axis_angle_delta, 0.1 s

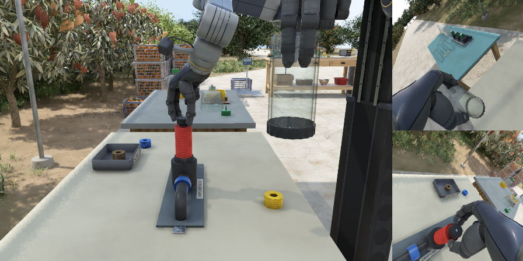R 516 6 195, 0 -1 -100, 25 -97 1, 39, tips 14 20 124, 24 73 125, 6 74 125, -10 42 59, -22 41 53. L 481 380 356, 0 0 -100, -55 -84 0, 50, tips 15 -13 124, 23 -78 126, 5 -77 125, -10 -43 56, -22 -41 51. Base. Camera 718 706 369, -31 -91 -27, -95 32 -1

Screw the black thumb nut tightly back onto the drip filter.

right position: 0.0 -0.1 0.0; rotation: 0.01 0.02 1.00 24.9; gripper: 3.7; thumb: 0.0 0.1 0.0; index: 0.0 0.0 0.0; middle: 0.0 0.0 0.0; ring: 0.0 -0.1 0.4; little: 0.1 -0.1 0.3
left position: 0.0 -0.1 0.1; gripper: 3.5; thumb: 0.4 -5.1 -1.9; index: -0.2 2.7 -0.7; middle: 0.1 2.6 -1.0; ring: 0.0 0.1 0.0; little: 0.0 0.0 0.0
base: 0.0 0.0 0.0
